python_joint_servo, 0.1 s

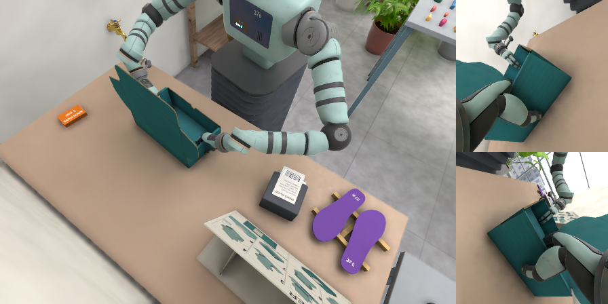R joints 34 47 -32 103 103 -71 -42, 467 -138 837, 25 15 -96, -6 99 14, 18, tips 13 28 103, 18 59 105, 4 59 106. L joints 38 57 -46 108 96 -49 -38, 452 140 821, 26 -14 -96, -7 98 -16, 4, tips 12 -32 104, 18 -47 104, 4 -49 104. Torso joints 236. Base. Camera 785 510 1645, -41 -32 -86, -69 72 6
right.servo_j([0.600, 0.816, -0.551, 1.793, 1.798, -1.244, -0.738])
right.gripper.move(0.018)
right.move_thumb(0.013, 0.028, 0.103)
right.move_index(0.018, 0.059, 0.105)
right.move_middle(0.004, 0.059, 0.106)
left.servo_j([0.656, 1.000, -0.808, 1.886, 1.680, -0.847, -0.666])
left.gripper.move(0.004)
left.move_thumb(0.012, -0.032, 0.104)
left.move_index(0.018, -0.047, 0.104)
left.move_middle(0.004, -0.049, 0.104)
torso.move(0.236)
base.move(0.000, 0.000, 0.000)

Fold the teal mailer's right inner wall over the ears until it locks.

right.servo_j([0.600, 0.818, -0.547, 1.790, 1.809, -1.245, -0.742])
right.gripper.move(0.003)
right.move_thumb(0.015, 0.046, 0.096)
right.move_index(0.017, 0.044, 0.101)
right.move_middle(0.004, 0.046, 0.101)
left.servo_j([0.646, 0.989, -0.813, 1.876, 1.657, -0.837, -0.680])
left.gripper.move(0.001)
left.move_thumb(0.017, -0.060, 0.089)
left.move_index(0.017, -0.032, 0.097)
left.move_middle(0.003, -0.042, 0.101)
